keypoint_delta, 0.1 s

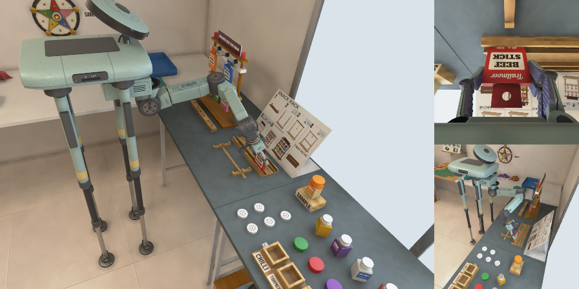R 301 887 1041, 45 87 21, -42 0 91, 79. Base. Camera 1772, 6 62 78, 100 -9 0

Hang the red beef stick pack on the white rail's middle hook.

R500497500498500504502500496
